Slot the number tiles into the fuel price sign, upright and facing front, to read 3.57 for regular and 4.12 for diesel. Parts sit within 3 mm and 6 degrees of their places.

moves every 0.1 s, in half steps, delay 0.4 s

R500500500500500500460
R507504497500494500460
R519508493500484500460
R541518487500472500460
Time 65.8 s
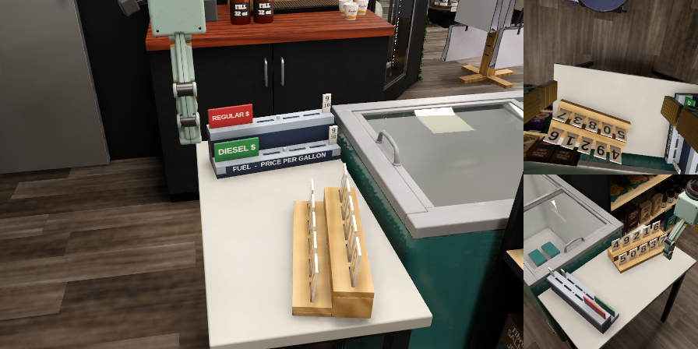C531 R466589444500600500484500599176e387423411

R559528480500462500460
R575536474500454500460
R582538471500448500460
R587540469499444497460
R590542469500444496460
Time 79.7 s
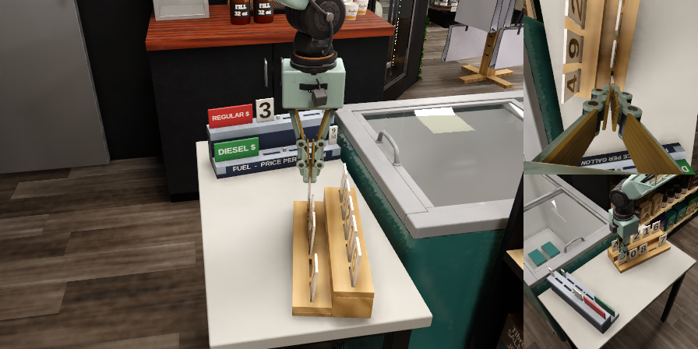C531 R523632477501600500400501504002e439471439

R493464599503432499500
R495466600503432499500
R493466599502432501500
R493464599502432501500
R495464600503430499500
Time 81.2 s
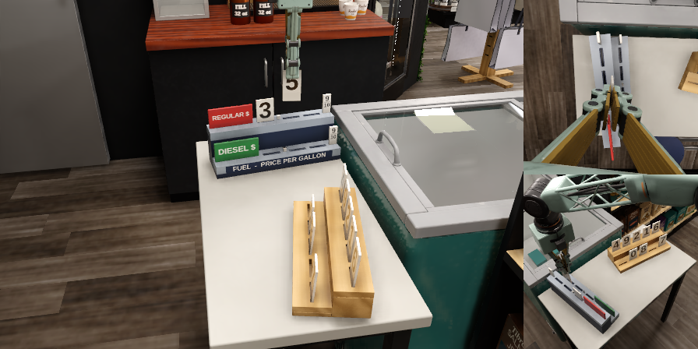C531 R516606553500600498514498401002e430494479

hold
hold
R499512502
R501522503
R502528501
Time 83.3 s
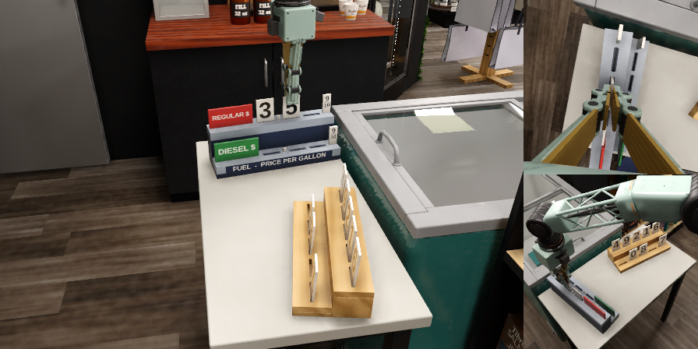C531 R517624554500600500527500404002e433500481

hold
hold
hold
R500486500
R500470500
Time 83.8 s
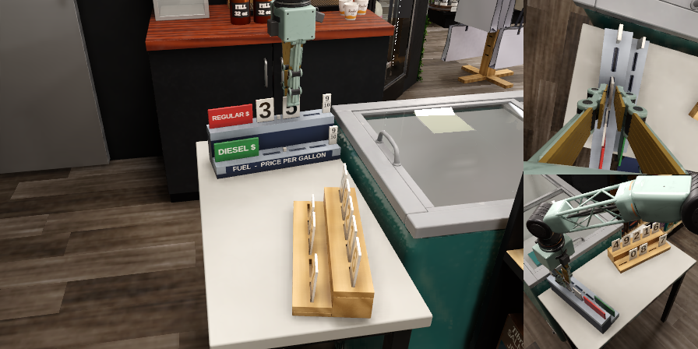C531 R517624554500600500527500404015e433500481

R500454496
R499452486500502500500
R500458458500510500500
R502466428499520502500
R503478408499530502500
R502488398499536502500
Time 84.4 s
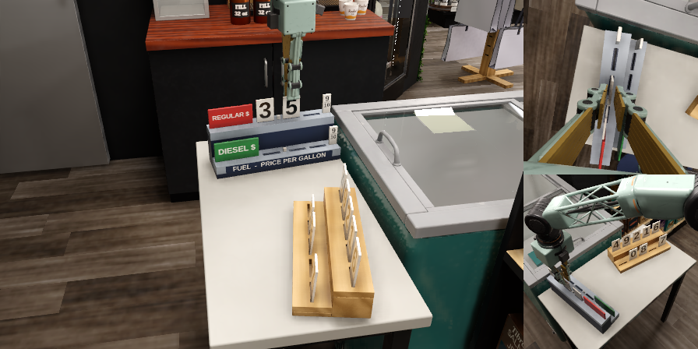C531 R517617554500600500527500404015e431495479

R500496394499538502500
R502500393499538502500
R501500395499538502500
R500500397497538501500
R501502395497538501500
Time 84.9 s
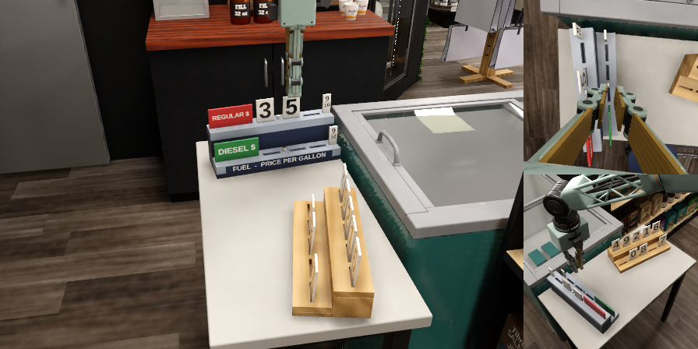C531 R517610532501600501502501400015e430478464

R501502395496538502500
R501504395496538502500
R503504396497538501513
R503502396497536501500
R501502395496536502500
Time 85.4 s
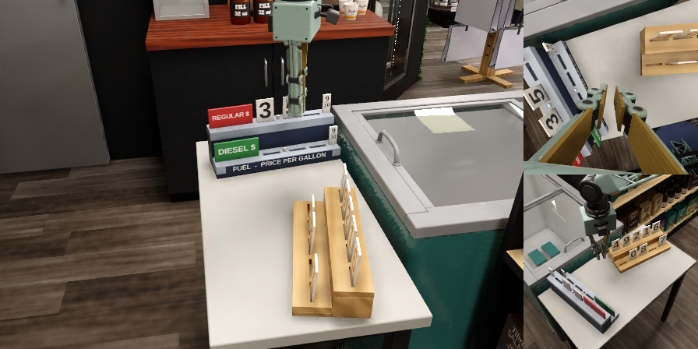C531 R517611502501600501466502406015e430465447

R500504397496538502500
R501502395497538501500
R501502395497538501500
R501504395497538501500
R503504396497536501500
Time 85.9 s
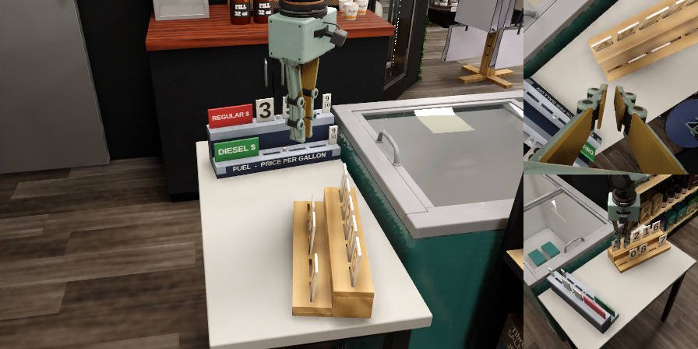C531 R518612473500600501435501424017e430458431

R501500395497536501500
R500504397496538502500
R500504397497538501500
R503508396497538501500
R502514398497538501500
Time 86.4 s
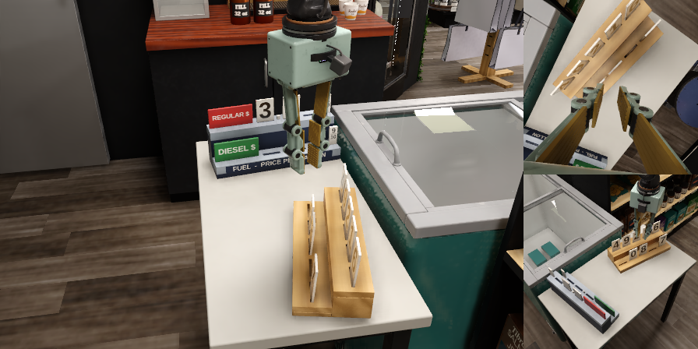C531 R518613444501600501412501453028e431453415

R500532416497536501500
R501542437497534501500
R501544468497526501500
R500536488497518501500
R497520501
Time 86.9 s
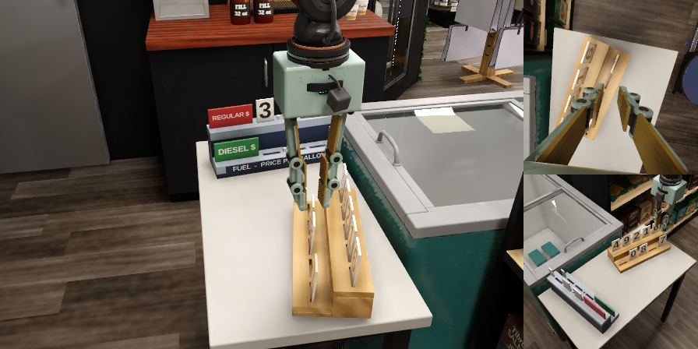C531 R519616416500600501401500488028e433452400

R499506502
hold
R502498501498500499500
hold
R500500500
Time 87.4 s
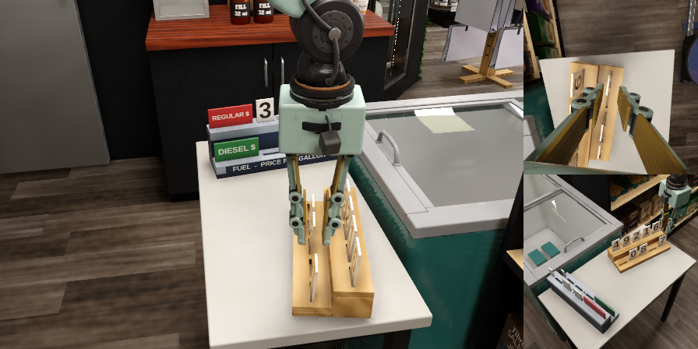C531 R519625410500600501400500506028e437456399

R500502500
R500512500
R500524500
R503542499
R503554499
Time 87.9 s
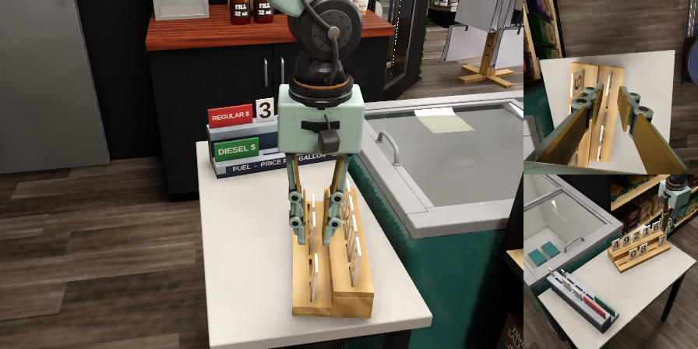C531 R519624410500600500400500506028e437455399

R500558500
R500548500
R500536500
R502526501501500498472
R498516499
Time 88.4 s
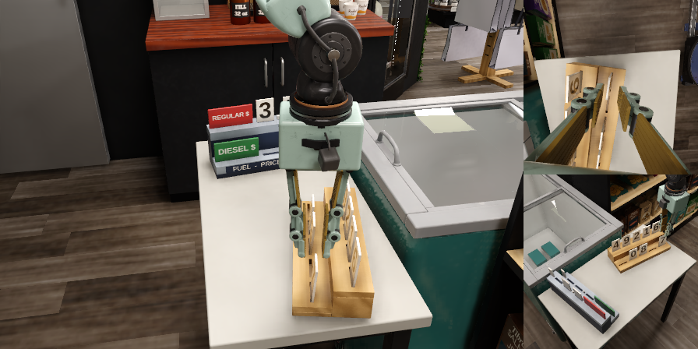C531 R519635410500600500400500506028e443462400

R498510499
hold
hold
hold
hold
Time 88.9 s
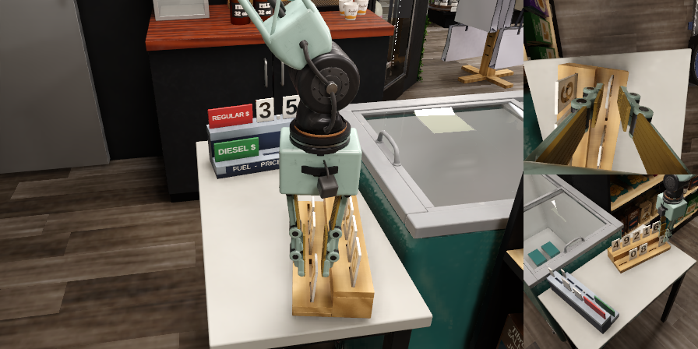C531 R519643409500600500400500506025e446466400

hold
hold
R500486500
R499472502
R497452501
R500438500499498502500
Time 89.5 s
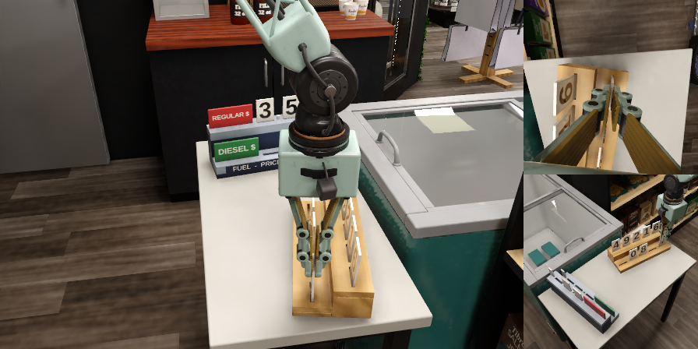C531 R519643410500600500400500506002e446466400

R499424509499490502500
R504422524499482502500
R506428551499474502500
R508440578499470502500
R507458596499468502500
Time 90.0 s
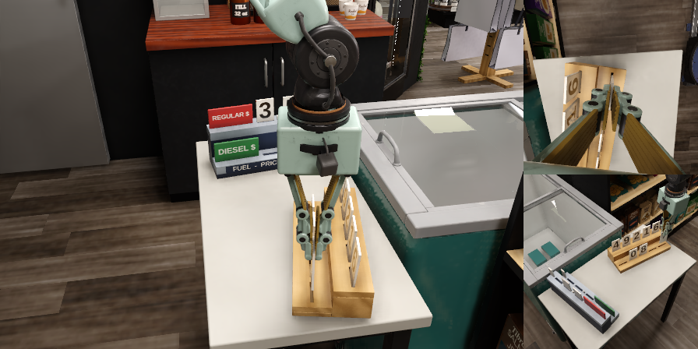C531 R519629410501600500400501503002e439457400

R510470602502466501500
R510478605503466499500
R509484604503468499500
R509486607503468499500
R509488607503466499500
